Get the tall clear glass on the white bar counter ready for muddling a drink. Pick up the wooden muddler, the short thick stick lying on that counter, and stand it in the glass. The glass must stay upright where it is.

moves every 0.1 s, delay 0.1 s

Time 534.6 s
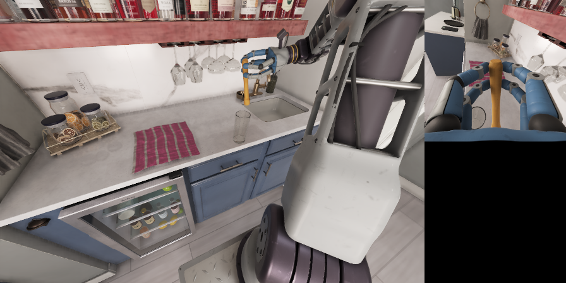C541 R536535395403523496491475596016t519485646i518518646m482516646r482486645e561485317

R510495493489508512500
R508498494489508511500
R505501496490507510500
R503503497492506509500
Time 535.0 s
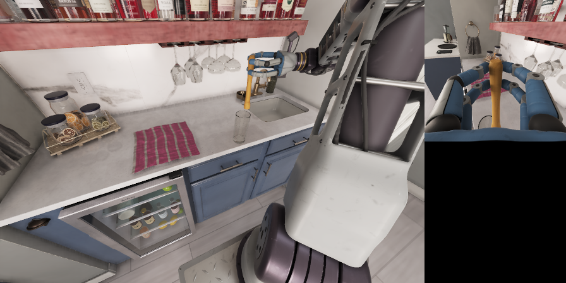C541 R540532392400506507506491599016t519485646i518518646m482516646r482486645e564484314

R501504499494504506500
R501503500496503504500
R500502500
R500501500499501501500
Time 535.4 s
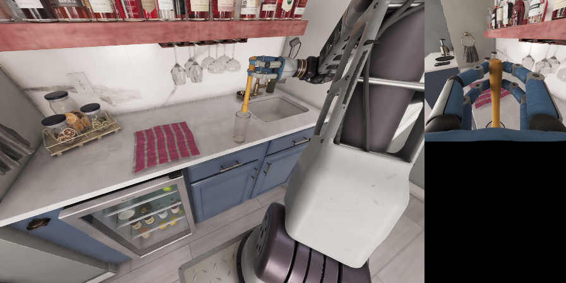C541 R540533392401498513513500599016t518485646i518518646m482516646r482486645e565484313

hold
hold
R498506499
R497513498
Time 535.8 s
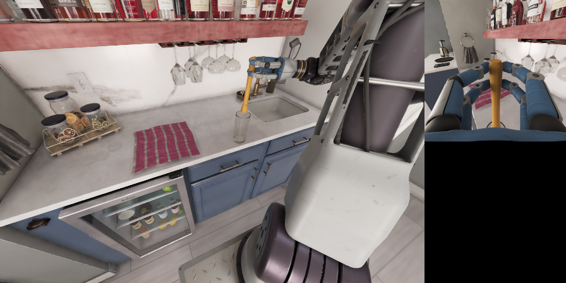C541 R540534392401498513513500599016t518485646i518518646m482516646r482486645e565484313

R497520498
R499526498501500499500
R499530499502500499500t500526486i500460476m500462476
R500532499
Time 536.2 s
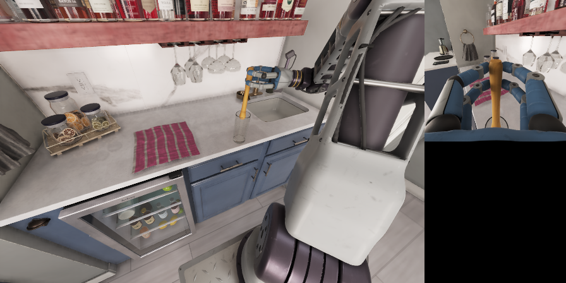C541 R539543391401498513513499599016t518485646i518518646m482516646r482486645e566486316

R500532499
R500530499
R500527500
R500525500
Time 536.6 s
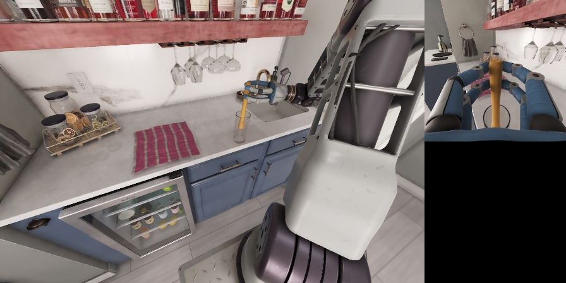C541 R539557391401498513513498599016t519485646i518517646m482515645r482486645e569491322

R500523500
R500520500
R500518500
R500516500
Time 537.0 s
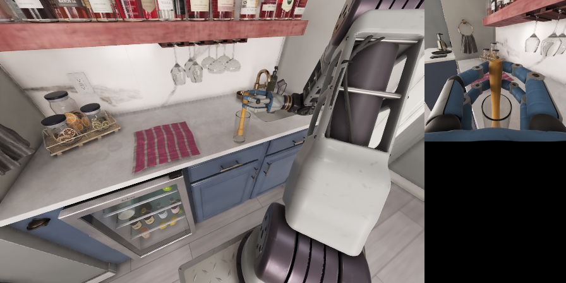C541 R539566391401498513513498599016t519485646i518517646m482515645r482486645e572496327

R500515501
R500512500
R500510500
R500508500
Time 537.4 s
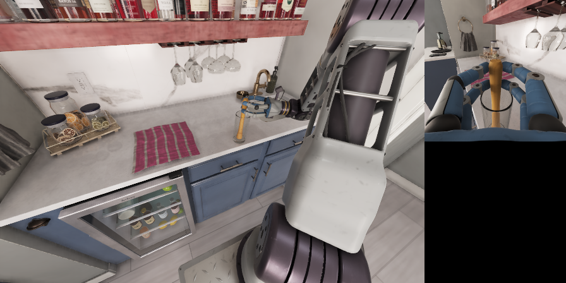C541 R539572391401498513513498599016t519485646i518517646m482515645r482486645e573499330

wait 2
R500504500
hold
Rt500520490i500469484m500470484r500529485
R500502500t500507497i500488496m500489496r500511496
R500500500t500499500i500500501m500500501r500500501
R500499500i500501500m500501500r500499500
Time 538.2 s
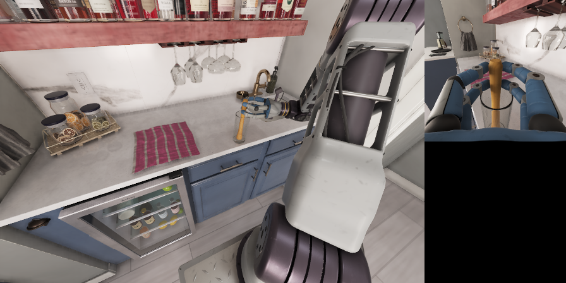C541 R539573391401499513513498599018t519484646i518518646m482516646r482485646e574500330

hold
Rt500500499i500500499m500500499r500500499
Rt500498499i500502499m500502499r500498499
R504498500t500493500i500506500m500506500r500493500
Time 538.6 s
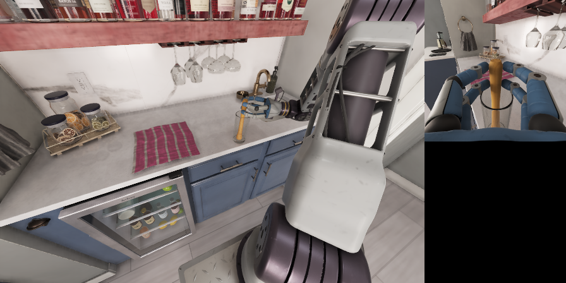C541 R539573391401499513513498599022t519482646i518520646m482518646r482483646e573500330

R509496499t500488500i500510500m500511500r500488500
R514493498t500488501i500512501m500512501r500487501
R516490498t500489501i500512501m500512501r500487501
R519487498t500489500i500511500m500512500r500488500
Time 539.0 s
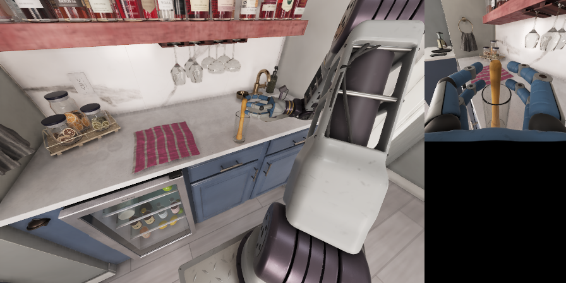C541 R543571390401499513513498599045t519470646i518531647m482529646r482471646e575499329

R522484498t500489500i500511500m500512500r500488500
R523480497t500489500i500512500m500512500r500488500
R523478497i500508500r500492500
R520478497i500503500
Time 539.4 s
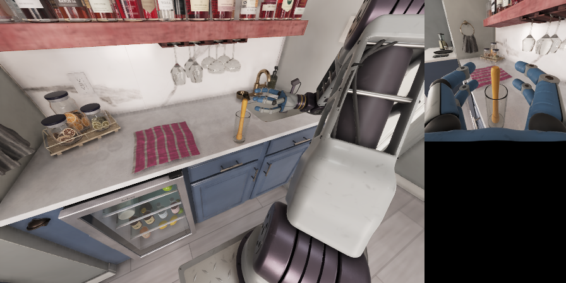C541 R553563389401499513513498599072t519456647i518545647m482543647r482456647e578497325

R517480498
R512484499
R508489499
R504494499
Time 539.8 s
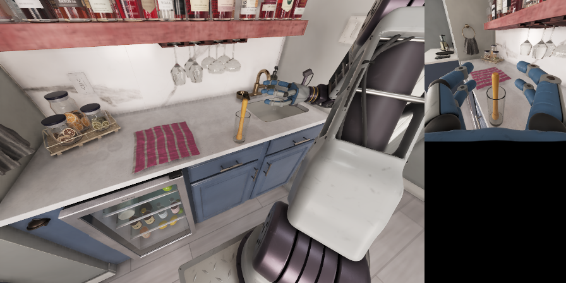C541 R559555388401499513513498599076t519454647i518546647m482546647r482454646e580495321

hold
hold
hold
hold
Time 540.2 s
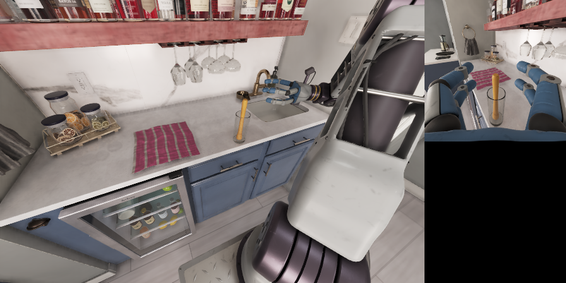C541 R560554388401499513513498599076t519454647i518546647m482546647r482454646e580495320

hold
hold
hold
hold
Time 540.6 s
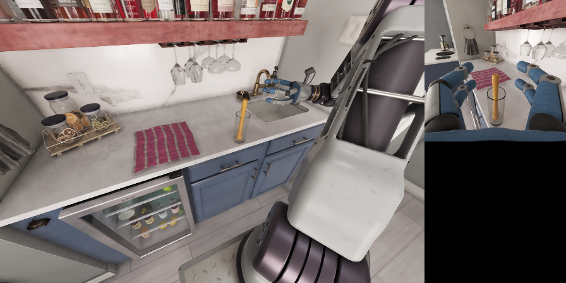C541 R560554388401499513513498599076t519454647i518546647m482546647r482454646e580495320

done
